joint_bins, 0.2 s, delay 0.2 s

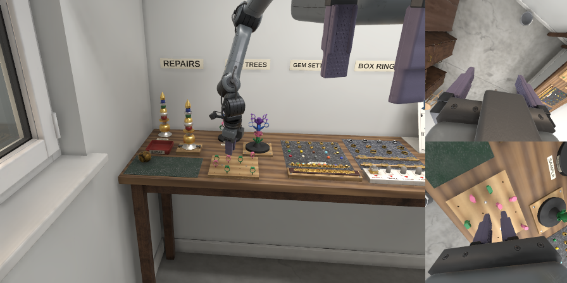R joints -2 66 -66 99 -29 -48 -47, 144 -437 74, -3 -27 -96, -59 -77 24, 23. L joints 16 123 -15 133 -70 25 129, 291 448 562, 0 0 -100, 0 -100 0, 94. Torso joints 759. Base. Camera 514 715 628, -23 -89 -39, -97 25 -1

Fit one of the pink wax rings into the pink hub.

153 110 131 83 92 172 93 62 128 128 128 128 128 128 128 255 128 128 128 128
